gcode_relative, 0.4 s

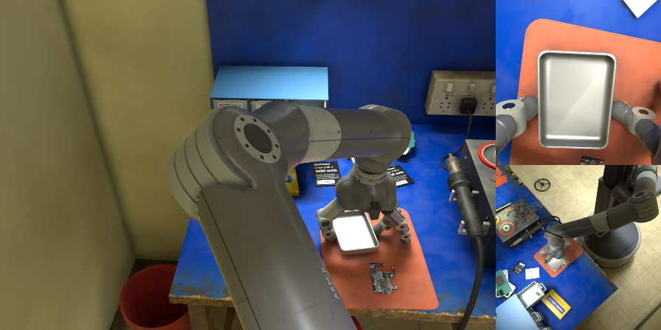R 57 -631 26, 3 -13 -99, -98 -22 0, 78, tips 0 -55 176, 30 95 176, 0 46 178, -30 95 176. Camera 168 93 793, 11 -76 -64, -99 -11 -5

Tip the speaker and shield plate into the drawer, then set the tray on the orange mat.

G91 G1 X-0.2 Y-0.1 Z-0.4 A0.0 B0.0 C0.0 S87.1
M100 (thumb) 0.0 -3.4 1.0
M100 (middle) 0.0 2.7 0.0
